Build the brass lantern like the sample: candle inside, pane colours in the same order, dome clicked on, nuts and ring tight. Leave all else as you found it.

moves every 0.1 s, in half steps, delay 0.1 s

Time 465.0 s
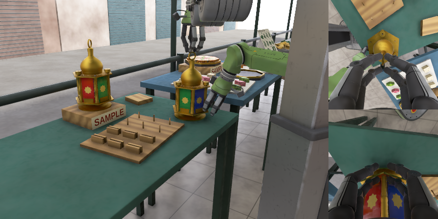C519 R547593517467593517455500411017t519483647i518517646m482516647r482483647e628533458 L527532528500600500442501582002t519509647i518491647m482491647r482510647e531495456

L500500498500382500500e500500498
Rm500505503 L500500498500382500500e500500500
L500500500498384500500e500500502
L500506500498406500500e500502502
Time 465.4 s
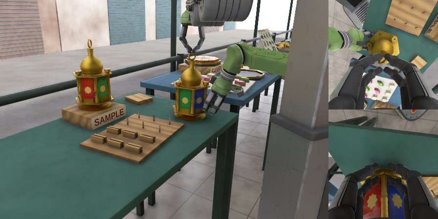C519 R547593517467593517455500411017t519483647i518517646m482516647r482483647e628533458 L527532528500600500400500509002t519509647i518491647m482491647r482510647e531495455

Rm500506502 L500514500500434500500e500504496
L500522498500464500500e500506492
L500524498e500508494
L500518500
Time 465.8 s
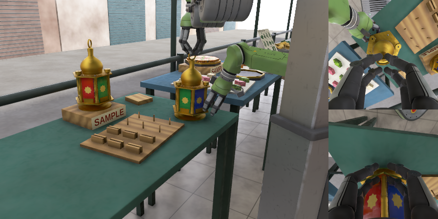C519 R547593518467593517455500411017t519483647i518517646m482516647r482484647e628533458 L527535528500600500405500468002t519509647i518491647m482491647r482510647e531496455

hold
hold
hold
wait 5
L500502498500510500500
